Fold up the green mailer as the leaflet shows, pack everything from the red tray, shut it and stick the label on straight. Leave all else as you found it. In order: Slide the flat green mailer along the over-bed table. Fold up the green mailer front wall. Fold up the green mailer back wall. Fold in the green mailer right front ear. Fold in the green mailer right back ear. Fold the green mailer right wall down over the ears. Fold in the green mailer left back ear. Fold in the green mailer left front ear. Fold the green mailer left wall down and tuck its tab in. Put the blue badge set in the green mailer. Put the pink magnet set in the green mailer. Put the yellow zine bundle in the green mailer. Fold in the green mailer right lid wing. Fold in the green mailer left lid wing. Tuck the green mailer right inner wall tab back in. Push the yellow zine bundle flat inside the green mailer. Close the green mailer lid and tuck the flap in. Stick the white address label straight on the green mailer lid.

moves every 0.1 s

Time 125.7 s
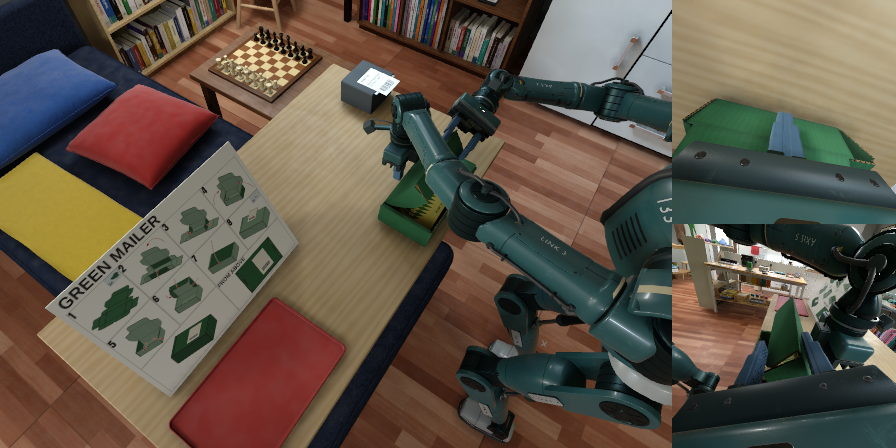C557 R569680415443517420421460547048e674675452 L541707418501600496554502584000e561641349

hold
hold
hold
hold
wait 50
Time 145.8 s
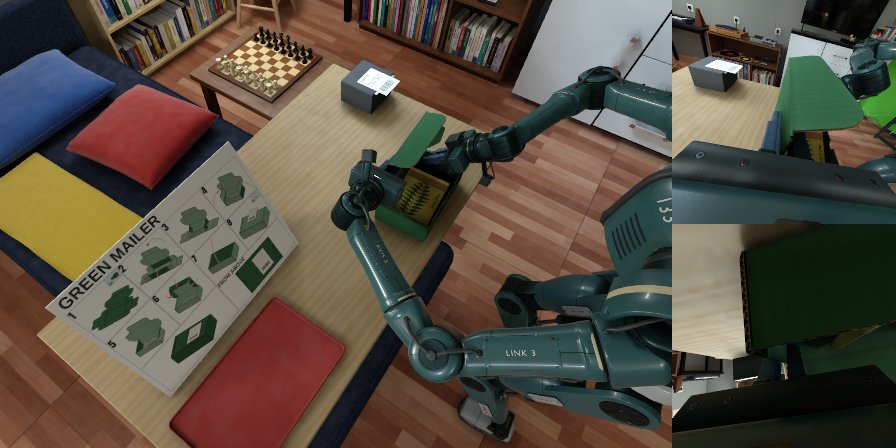C557 R562709434438569538448500415009e659667454 L537680408552526581584501446010e545671299

R499498501500502501512 L503504499
hold
hold
hold
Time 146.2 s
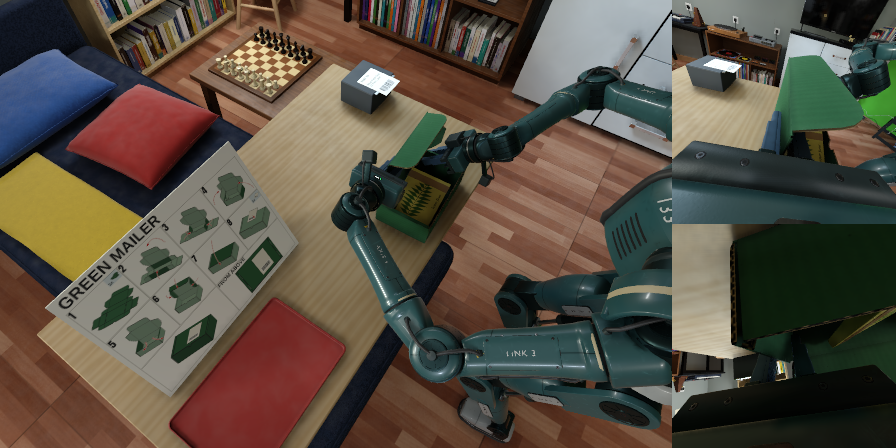C557 R562709434438568539447500415021e658667454 L537681408553526581584501445010e545672299

R500501502501501499500
R498502503504500497500
R496503504508498495500
R495503505510497494500
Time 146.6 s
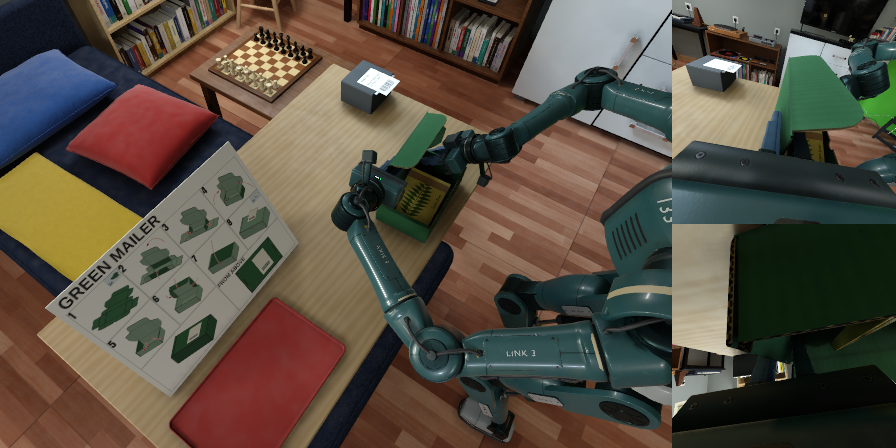C557 R561710435441568542448507415021e656666453 L537681408553526581584501445010e545672299

R495503506510497493500
R495503505509498494500
R496503504506499496500
R498502502503500497500
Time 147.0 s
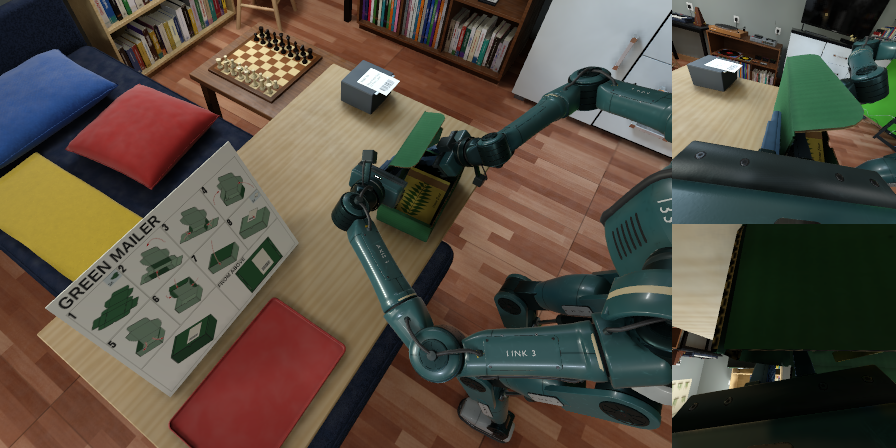C557 R559710437444567549451521415022e651665452 L537681408552526581584501446010e545672299

hold
hold
R499504502500498500500
R498506502500496500490
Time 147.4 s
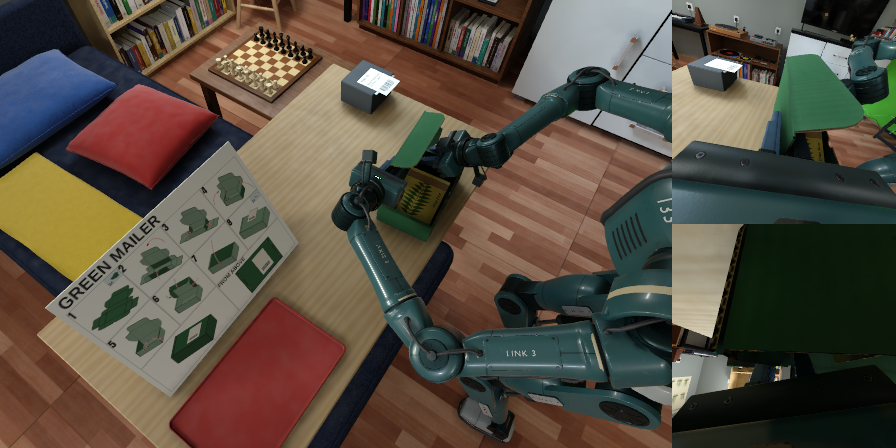C557 R559710437444566549453523415022e651665452 L537681408552526581584501446010e545672299

R499509502
R499511502
R499515501e498500499
R499520501e495497499
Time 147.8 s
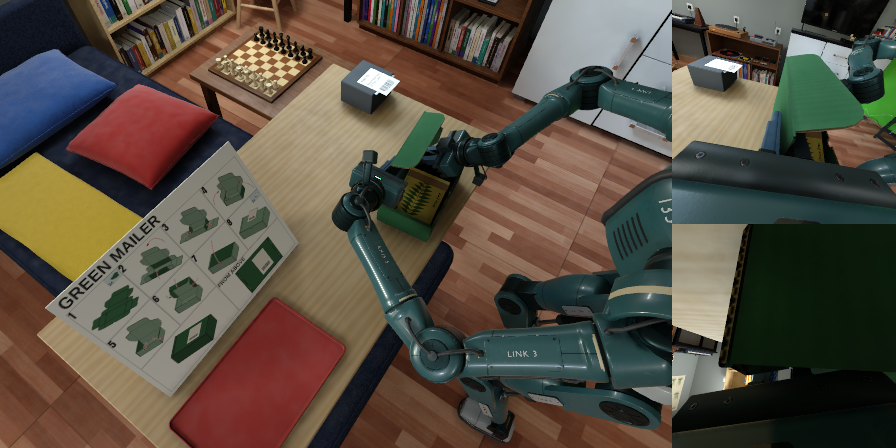C557 R559711437441565548455523414017e652665453 L537681408552526581584501446010e545672299

R500522501e494497499
R500522500499500496504e493498498
R500522500e495501498
R500522500499500497510e495503497
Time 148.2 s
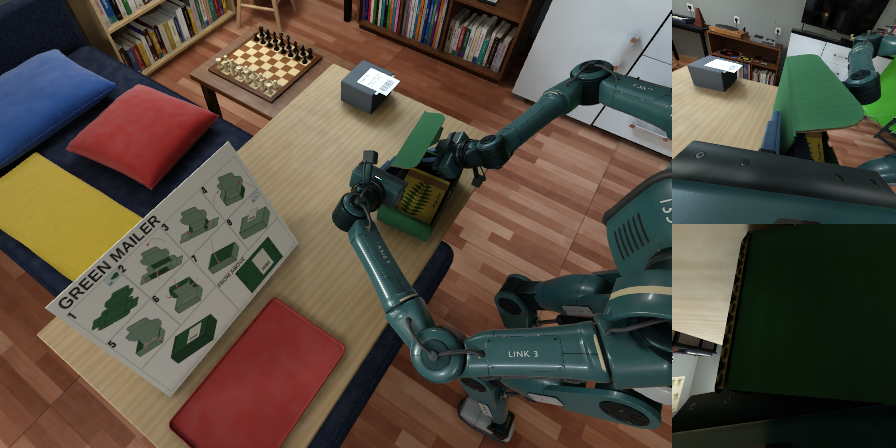C557 R559713438441566548455522414019e651662453 L537681408552526581584502446010e545672299

hold
hold
hold
hold
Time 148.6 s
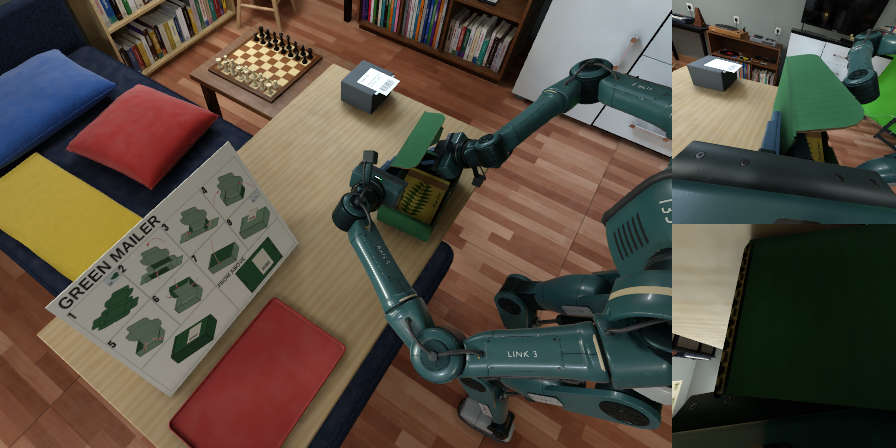C557 R559714437444568546456522413029e650661454 L538681408552526581584501446010e545672299

R498515501502501502493
hold
hold
hold
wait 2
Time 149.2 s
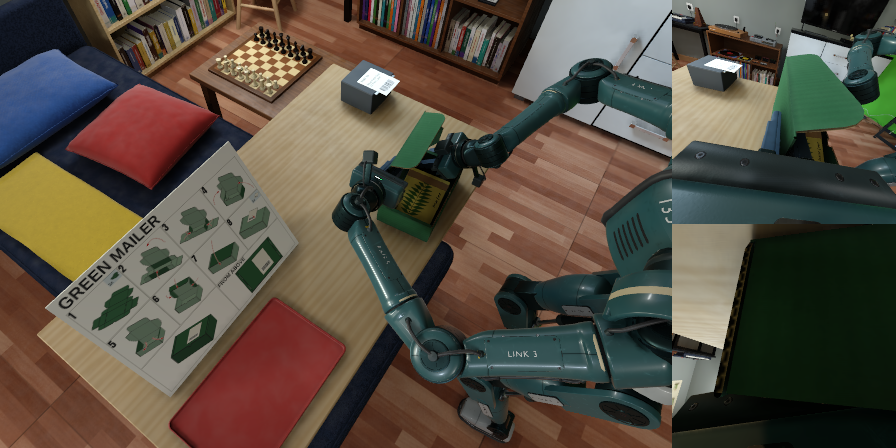C557 R559714437444569546456523413022e650661454 L538681408552526581584501446010e545672299

R498508501
R498501501
R498494501
R498489500501501503503
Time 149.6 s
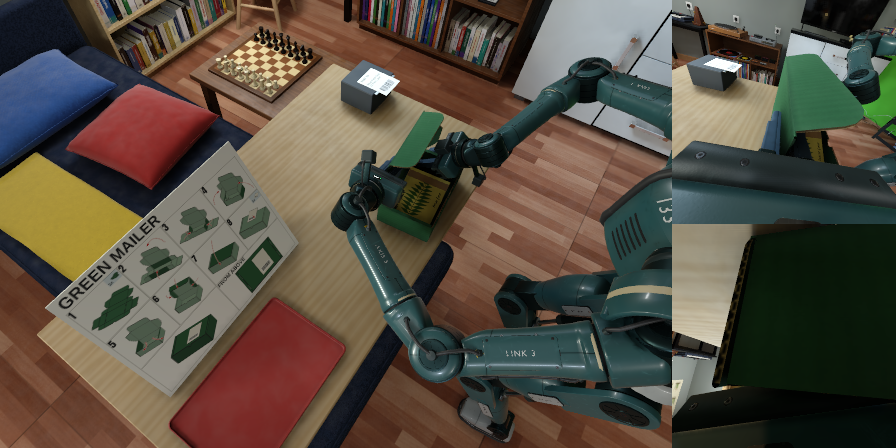C557 R559713438444568547456523414022e650660454 L537680408552526581584500446010e545672299

R498488500
R499491499
R499494499
R500498499500500500500
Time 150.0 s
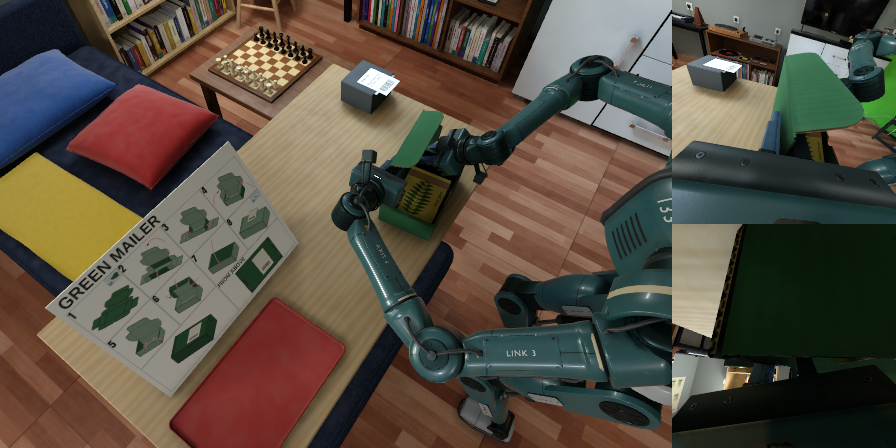C557 R559710437443567548455523414025e650659454 L537680408552526581584500446010e545672299

hold
hold
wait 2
R505495497500500500505
R511488493
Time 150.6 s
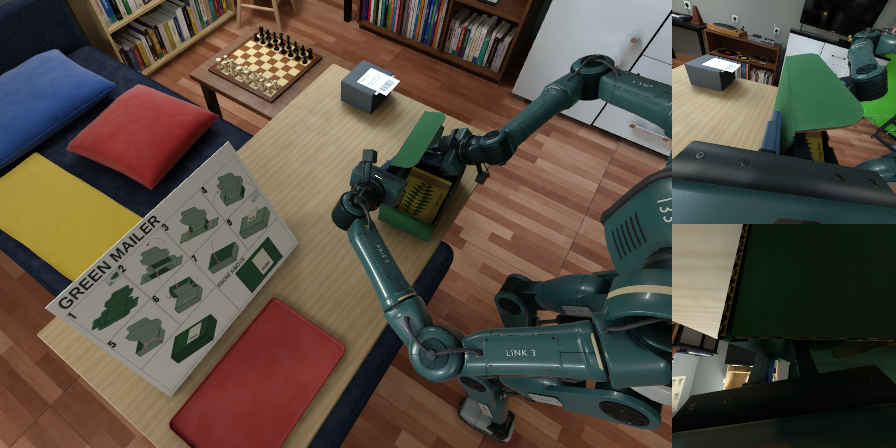C557 R561708436443566548455523414030e651659454 L538681408553526581584500445010e545672299

R517481491497500500500
R520478488494500501500
R517478482489500504500
R509482477484501506500
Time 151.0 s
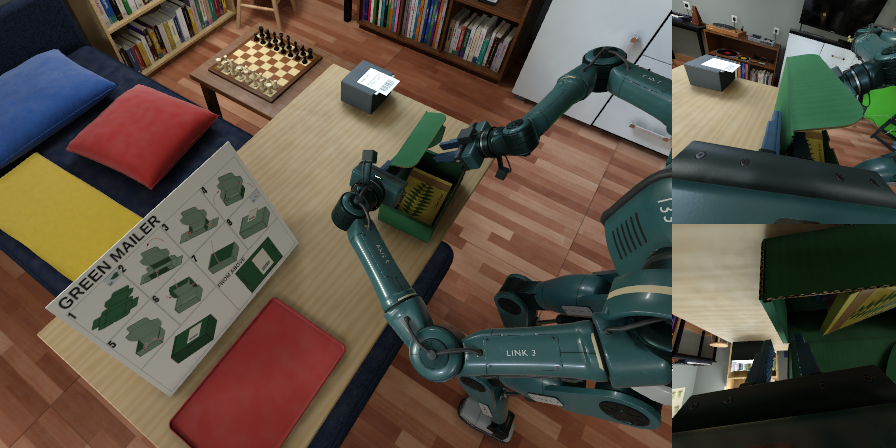C557 R568699430440570539454510412030e656656458 L538681408553526581583500445010e545672299

R495489471481501507500
R483496466481500507470 L499502500
R480502468482500507500
R482506474483500507500
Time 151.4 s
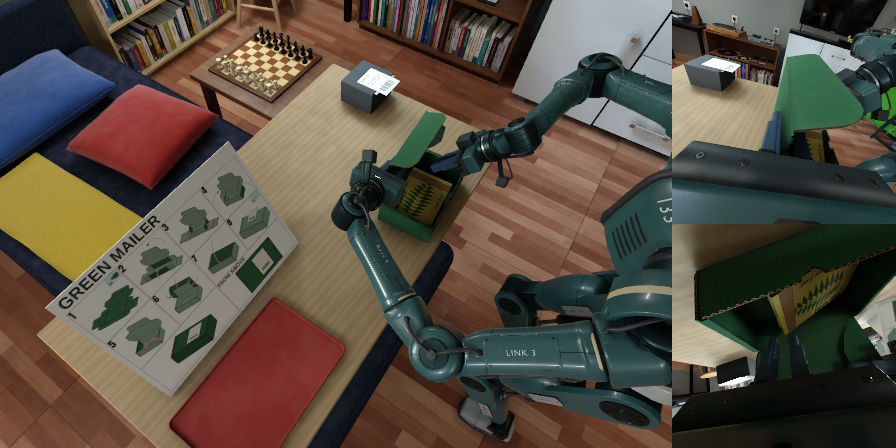C557 R563697418434572522453484413015e655659456 L538681408553526581584500445010e545672299

R488511484490500504500
R493513492
R497513498
R500511500
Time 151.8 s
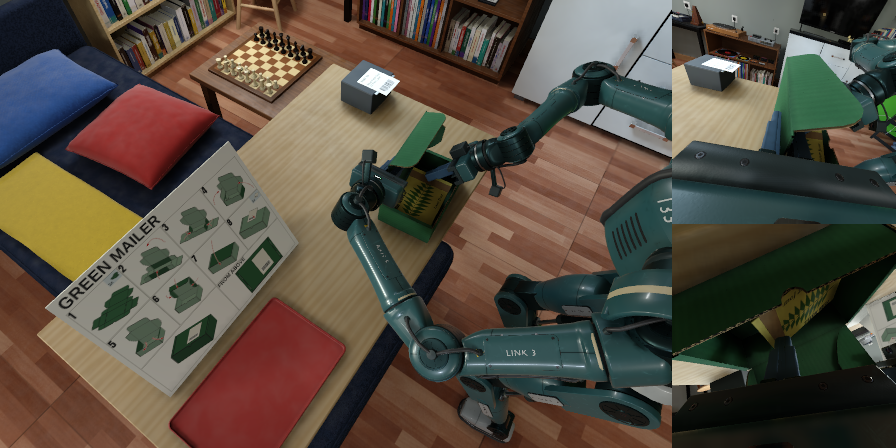C557 R559703413431571516454475415000e653663454 L538681408553526581584500445010e545672299

R502510503
R502510504
R502510505499500500500
R502508505
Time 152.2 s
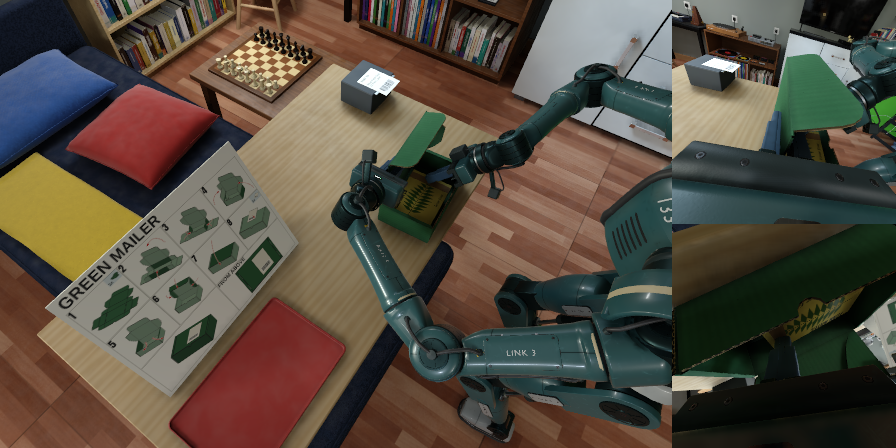C557 R560707415431571516454474415000e655664454 L538681408553526581584500445010e545672299

R502505506
R503502508
R504502511
R505503512
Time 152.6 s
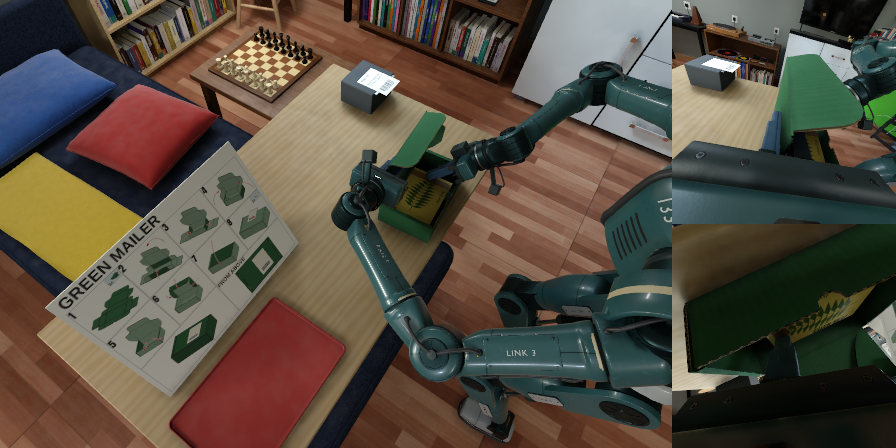C557 R562707418431571516454474415000e659664455 L538681408553526581584500445010e545672299

R506503513
R505502512
R503500508
R502497504
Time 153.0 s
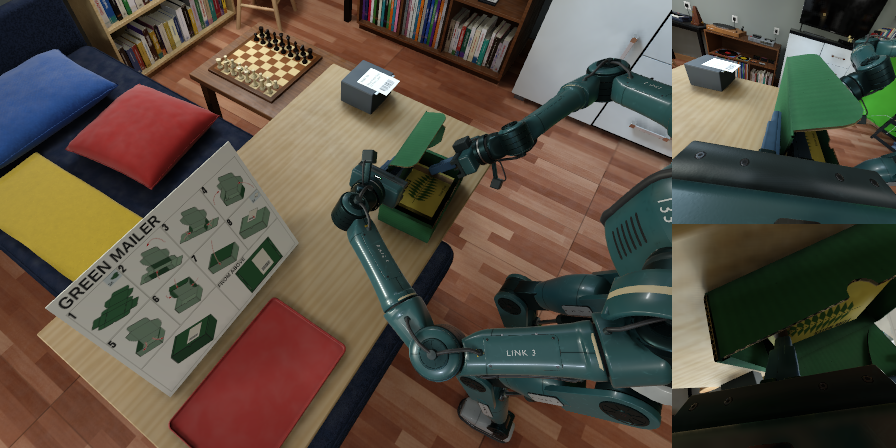C557 R564708422431571515454474415000e663663457 L538681408553526581584500445010e545672299

R501492501
R502486501
R506476500
R510471500
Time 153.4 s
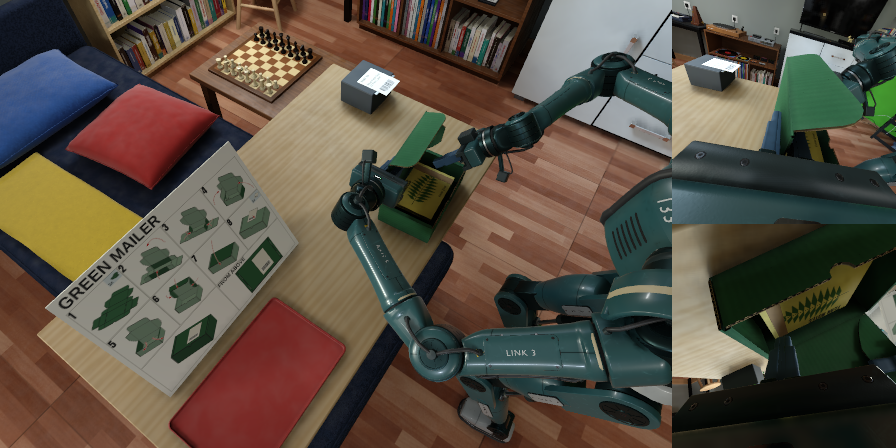C557 R565701423431571515454474415000e664660458 L538681408553526581584500445010e545672299

R507480500
R502494500
hold
R500500500
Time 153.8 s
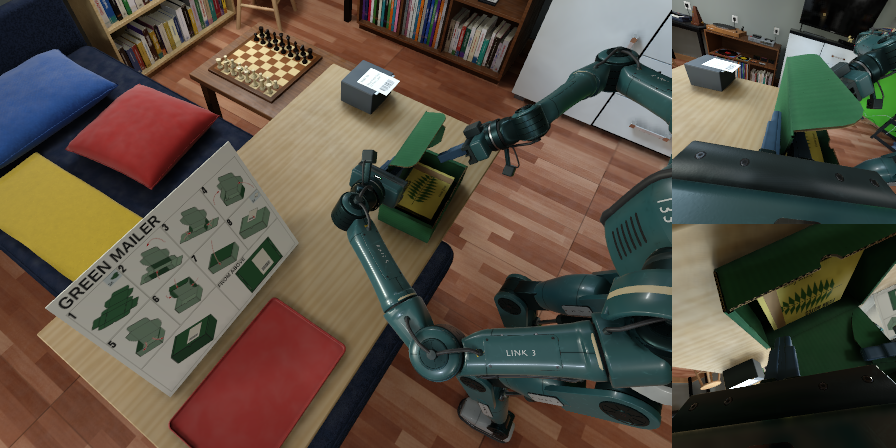C557 R567696423431571516454474415000e665657459 L538681408553526581584500445010e545672299

R502499501498501499540
R509497507488507494540 L500501500
R517494512476514489540 L500500500
R522492514470516487540
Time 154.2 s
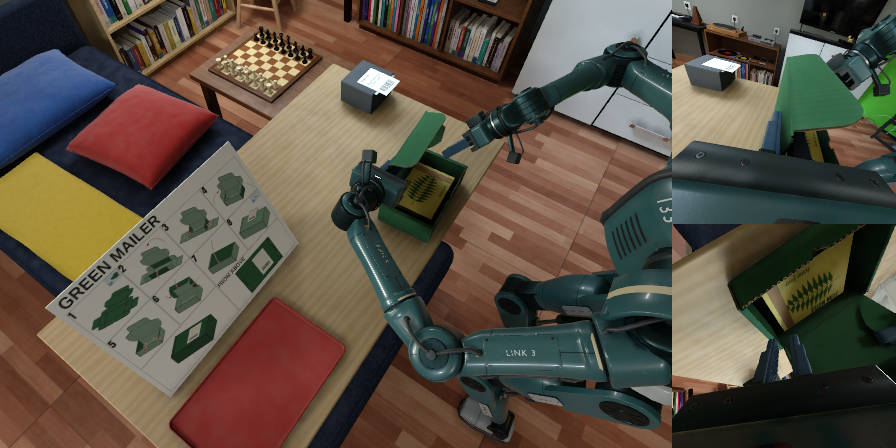C557 R572694426441581506439461430022e668655460 L538681408553526581584500445010e545672299

R523492514469516487540
R522492514469517486532
R520491514469517486500
R515489513470516486500
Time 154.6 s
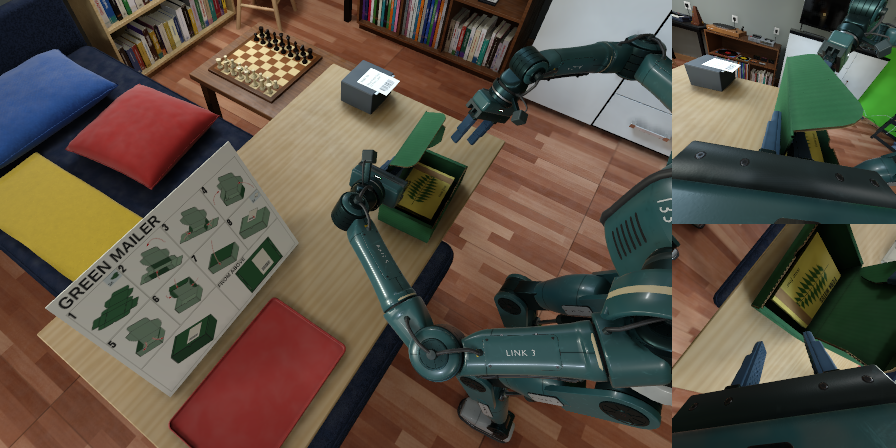C557 R581690433457588480417453470057e676651462 L538680408553526581584500445010e545672299

R509488512470516486500
R500485510469517486500
R493483509469517486500
R487481509470516487500
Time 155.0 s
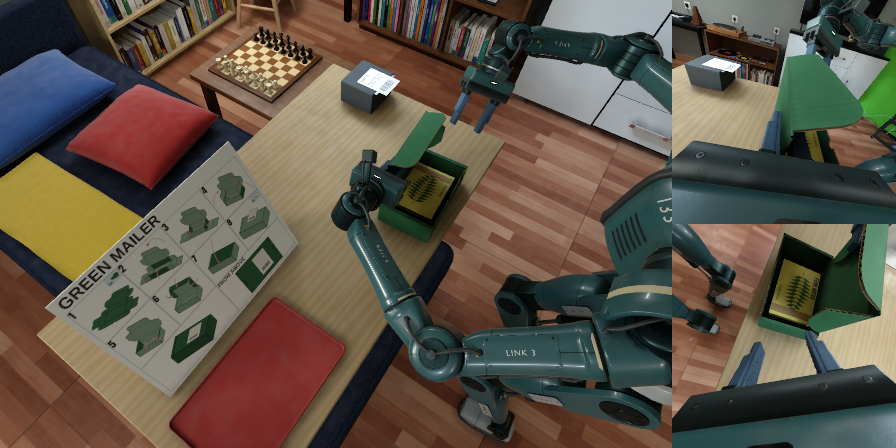C557 R580684438466580450406468512058e674651462 L538680408553526581584500445010e545672299

R484480508470516487500
R483479508469517486500
R483479508470517486500 L500500499
R483479509470517487500
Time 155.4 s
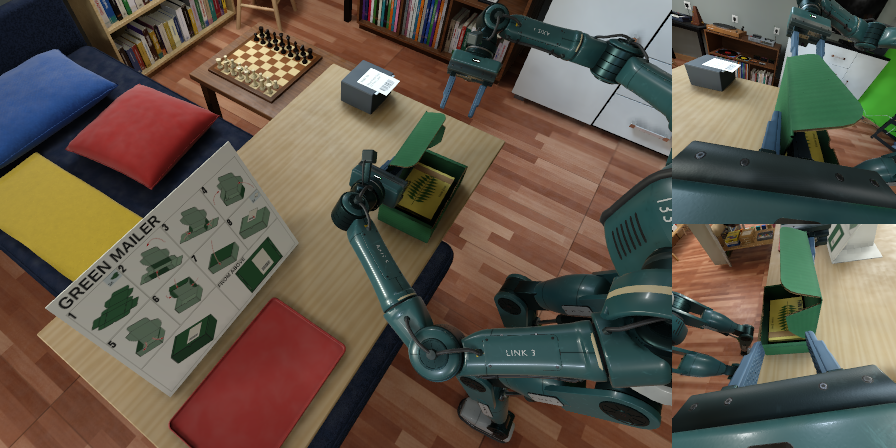C557 R573675442465558427410501544058e664652460 L538680408553526581584500445010e545672299

R483480509470516487500
R483482507470516486500 L500500500
R481483503471516487500
R477486491478513490500
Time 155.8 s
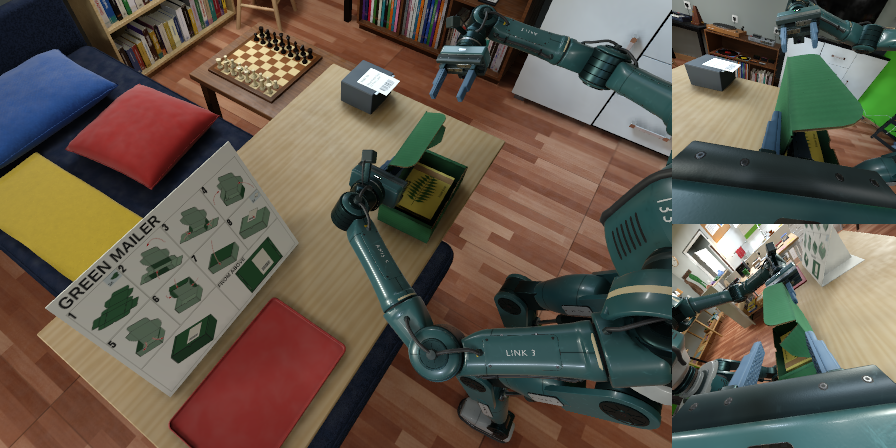C557 R566668444456534417425536555058e658655458 L538680408553526581584500445010e545672299

R471490478486509493500
R467496464493504497500
R468501459e481503492
R480502472
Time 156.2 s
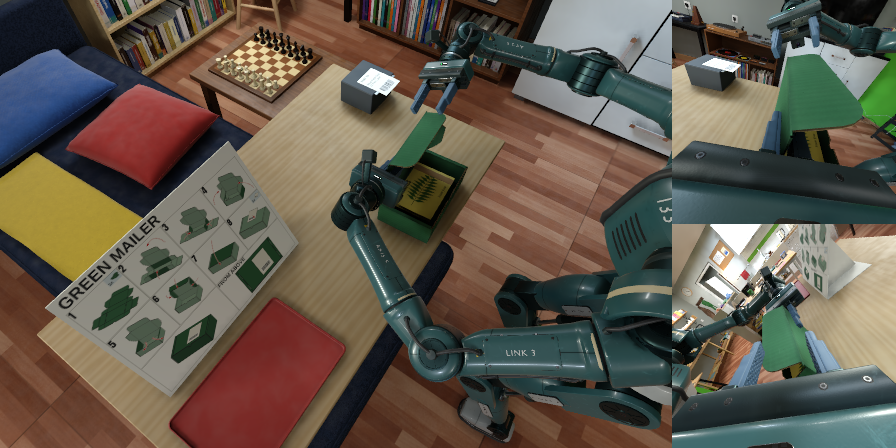C557 R551665429452526416431548554058e651657455 L538680408553526581584500445010e545672299

R493500490
hold
hold
R505507496500501500497
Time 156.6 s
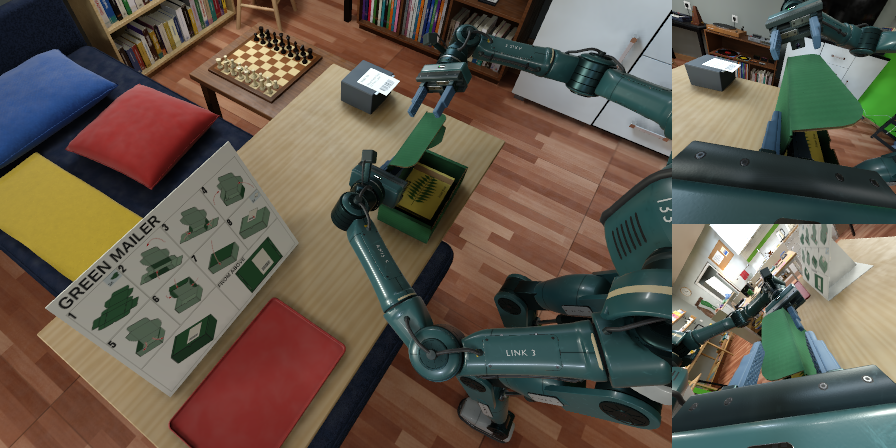C557 R551666428451526417432548555058e650657455 L538680408553526581584500445010e545672299

R509513493500502500495
R508516495
R503515498500500500492
R499514499
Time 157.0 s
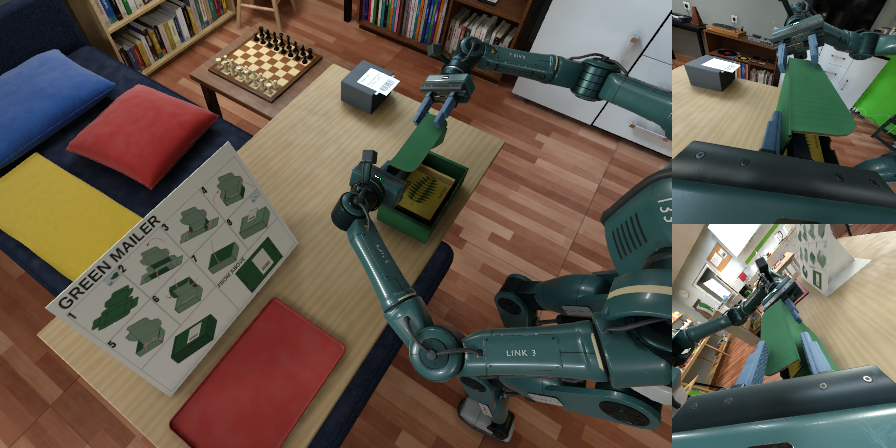C557 R553671426449525418432548556046e654661455 L538681408553526581583500445010e545672299

R499512499500499499495
R499508500
R499507499
hold
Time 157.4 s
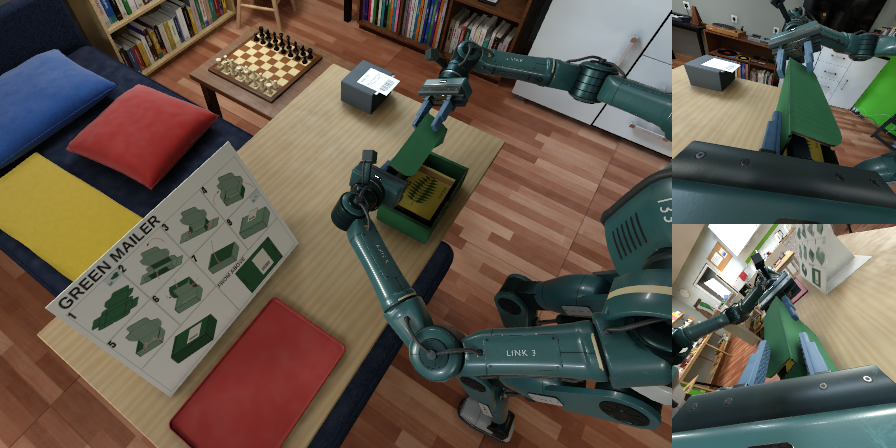C557 R553674426450525417432548556042e653662454 L538681408553526581583500445010e545672299

hold
hold
L500500500499500499510
L500500500499500499504
R500502500
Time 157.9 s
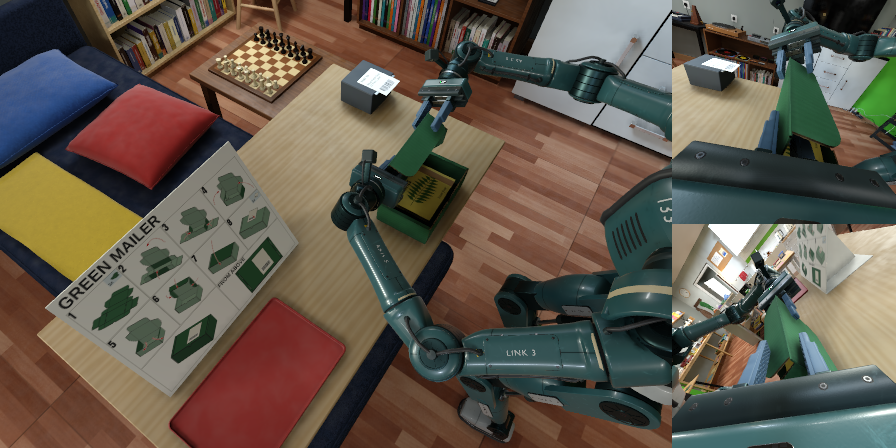C557 R553674426450525417432548555042e653662454 L538680408553526580583500445019e545671299

hold
L499501500500500500500
hold
L496505495500500500510
L489512485
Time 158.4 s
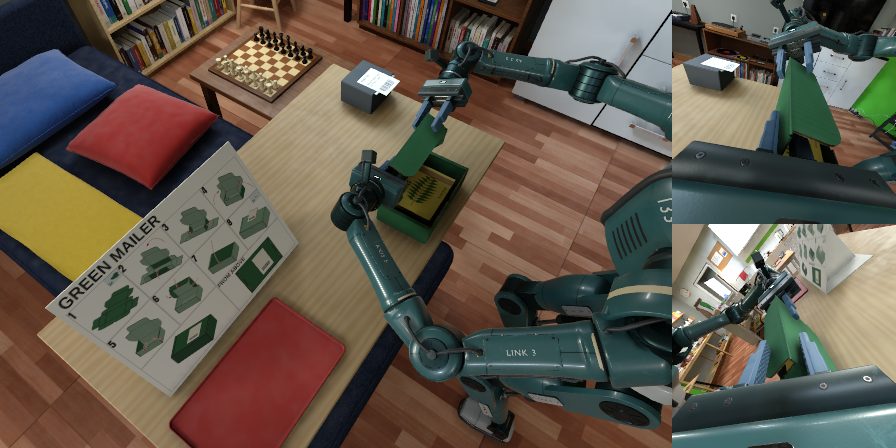C557 R553674426450525417432548555042e653662454 L537681408554526580583499445014e545672299

L488511476500500500530
L493502470
L493493464500500500527
L486489460
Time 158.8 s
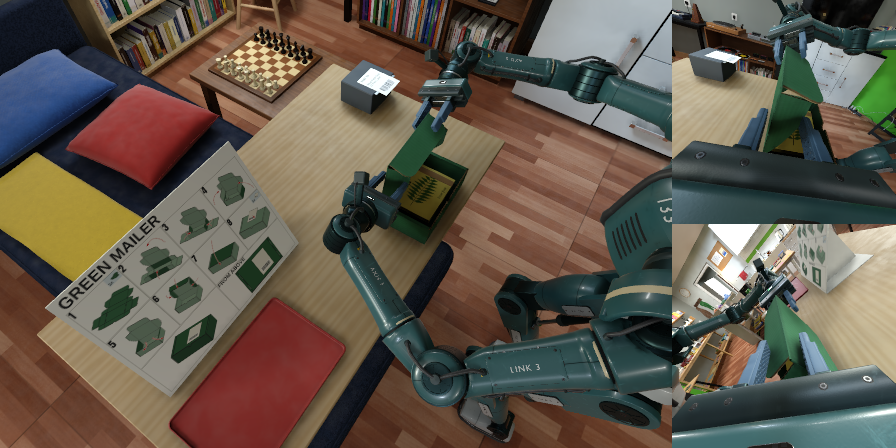C557 R553674426450525417432548555042e653662454 L534683397553526580583500445045e545672288

R499502501501501500496 L477489463500500500491
R499502501501503500500 L469490473
R499503500500504500494 L468493491493494498460
R500504500501502501500 L474501512480483496460
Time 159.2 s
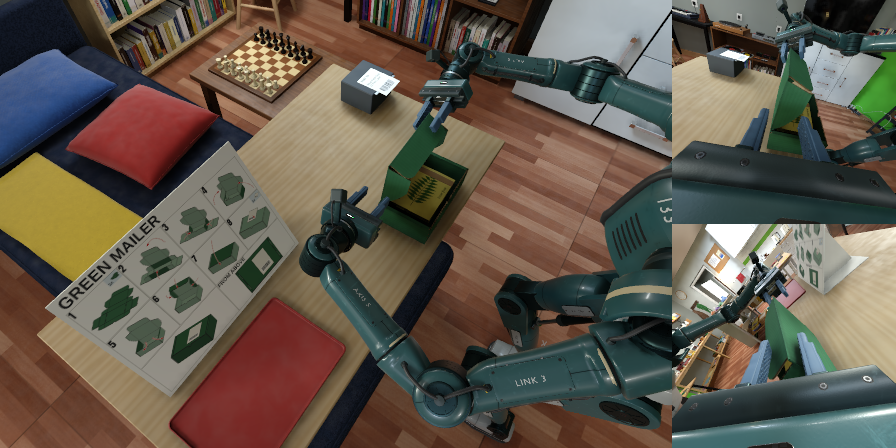C557 R553675426447525419434548558037e655663455 L521678383550529581585497448037e544668283

R503504498503499504500 L481506525471474495463
R508505495506498508500 L485508528468471494500
R513506492509496513500 L492509527468471494500
R516508490512495517500 L501511526468471494500
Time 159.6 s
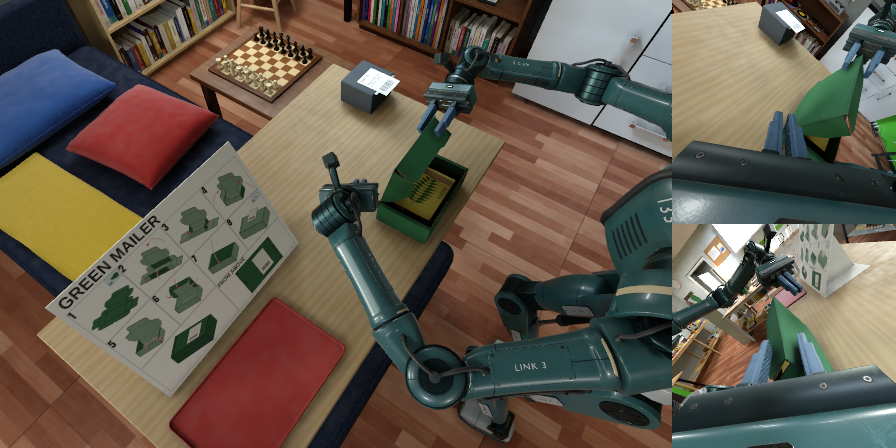C557 R556676424447525419427535558036e659665455 L515681394523562575596474492001e539655288

R519511489514494520500 L508513526468471495500
R519513489514494521500 L514514525468471495500
R517514490513494519500 L518515524468470494500
R514514492512494516500 L519516523468470494500
